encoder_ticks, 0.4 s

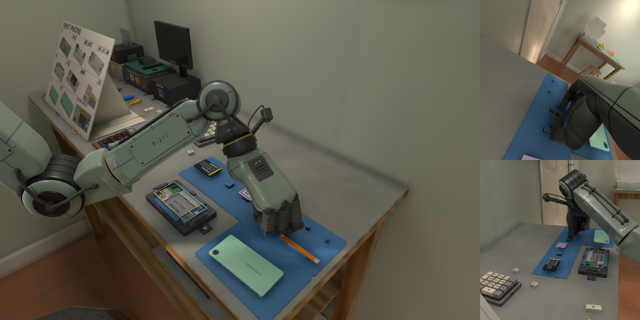R joints 42 20 100 -33 -99 58, 435 -457 7, 7 -3 -100, -34 -94 0, 10, tips 22 35 129, 23 78 131, 8 52 89, -13 48 80. Torso joints 554. Camera 40 -660 461, 67 48 -56, 58 -82 -2
2528,2274,3185,1676,927,2707,10,22,35,129,23,78,131,8,52,89,-13,48,80,554

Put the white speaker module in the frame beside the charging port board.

2529,2269,3177,1678,938,2711,10,22,36,129,23,78,131,8,52,89,-13,48,80,554
